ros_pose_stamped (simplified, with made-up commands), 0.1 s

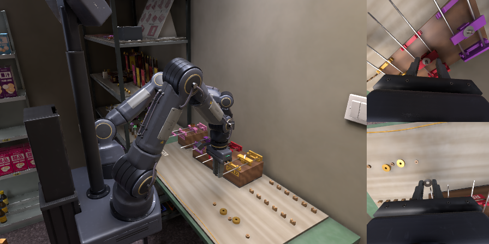R 423 -164 930, 0 0 -100, 1 100 0, 22. L 597 17 946, 1 0 -100, 62 78 0, 42. Base. Camera -138 -882 1522, 45 81 -37, 87 -50 -2
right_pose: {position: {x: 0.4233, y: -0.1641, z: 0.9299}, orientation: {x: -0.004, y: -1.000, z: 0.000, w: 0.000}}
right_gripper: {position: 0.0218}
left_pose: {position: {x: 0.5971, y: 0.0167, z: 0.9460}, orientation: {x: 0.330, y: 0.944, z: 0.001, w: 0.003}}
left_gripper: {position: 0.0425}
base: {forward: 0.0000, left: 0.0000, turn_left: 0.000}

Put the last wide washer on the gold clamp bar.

right_pose: {position: {x: 0.4556, y: -0.1307, z: 0.9611}, orientation: {x: -0.004, y: -1.000, z: 0.000, w: 0.000}}
right_gripper: {position: 0.0000}
left_pose: {position: {x: 0.5775, y: 0.0529, z: 0.9511}, orientation: {x: 0.289, y: 0.957, z: 0.001, w: 0.002}}
